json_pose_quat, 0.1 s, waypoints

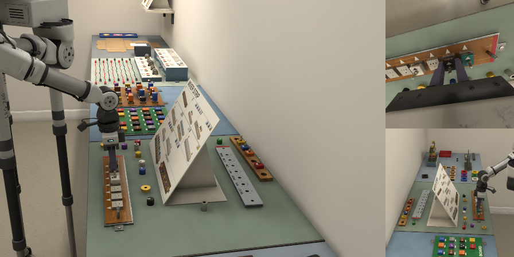R 515 -128 42, 6 4 -100, -50 87 1, 26. Base. Camera 1088 -1189 670, -26 89 -39, 95 30 4
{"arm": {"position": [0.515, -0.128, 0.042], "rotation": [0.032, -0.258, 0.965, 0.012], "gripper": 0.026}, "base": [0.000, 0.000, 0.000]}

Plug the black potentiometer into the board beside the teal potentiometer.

{"arm": {"position": [0.516, -0.127, 0.044], "rotation": [0.034, -0.257, 0.966, 0.009], "gripper": 0.000}}
